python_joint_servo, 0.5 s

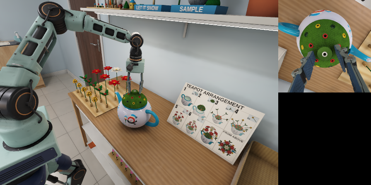R joints -48 50 -71 94 49 73 100, 545 24 259, -1 0 -100, -74 68 0, 52. Torso joints 386. Base. Camera 136 -513 666, 54 65 -53, 78 -62 4
arm.servo_j([-0.830, 0.881, -1.236, 1.636, 0.861, 1.276, 1.743])
arm.gripper.move(0.052)
torso.move(0.386)
base.move(0.000, 0.000, 0.000)

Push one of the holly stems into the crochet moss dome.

arm.servo_j([-0.836, 0.842, -1.266, 1.594, 0.816, 1.334, 1.771])
